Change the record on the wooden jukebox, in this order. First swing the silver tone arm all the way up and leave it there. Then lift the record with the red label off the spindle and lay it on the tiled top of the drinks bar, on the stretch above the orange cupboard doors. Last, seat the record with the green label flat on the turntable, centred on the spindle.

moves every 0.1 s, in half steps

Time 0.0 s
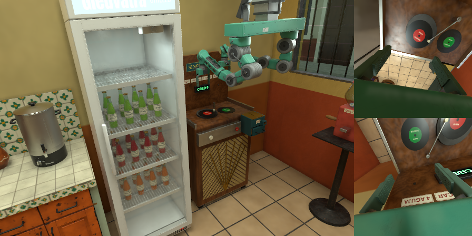C523 R604631786500600500411500455104e676592729 L547634729500600500589500545104e597607658

hold
B499504500
B496516500
B492531500
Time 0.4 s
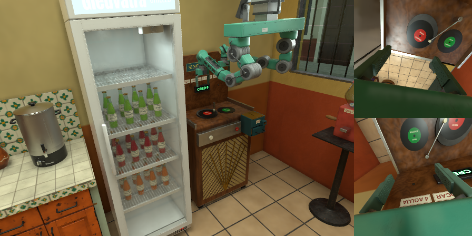C523 R601631783500600500411500455104e674592727 L544634727500600500589500545104e595607656

B489544500
B487553500
B486557500
B486554500
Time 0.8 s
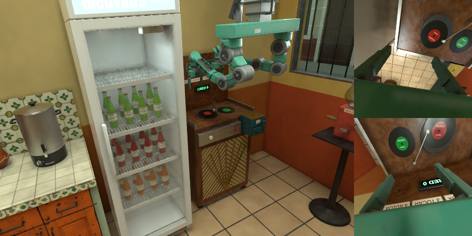C523 R583631768500600500411500455104e658592713 L526634711500600500589500545104e579607642

B488546500
B491534500
B495520500
hold
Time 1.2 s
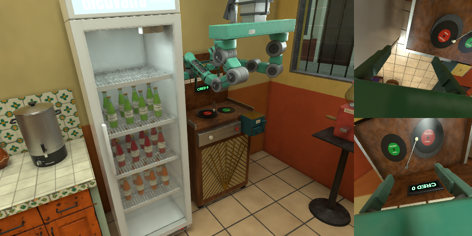C523 R573631759500600500411500455104e645592703 L516634702500600500589500545104e567607631

hold
hold
hold
hold
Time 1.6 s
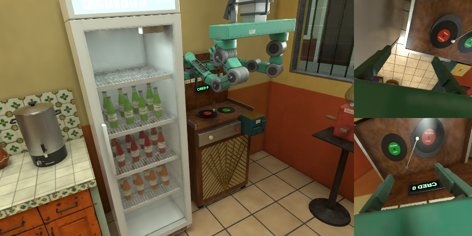C523 R574631760500600500411500455104e646592703 L517634703500600500589500545104e567607631

hold
R506504497501494499460 L506506503500502500460
R514508495503488500460 L513512507500504500460
R526516489504478499460e523526481 L527524516503508500460e501506499
R536522485507470499500 L536534523504510501500
